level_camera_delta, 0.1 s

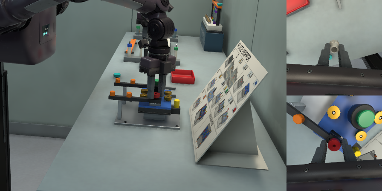R 67 422 1295, 0 100 0, 76 0 65, 33. L 36 342 1728, 0 100 0, -48 0 -88, 17. Base. Camera 525, 2 32 95, 100 -6 0

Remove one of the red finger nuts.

R500500500500555500500 L500500500500500500483
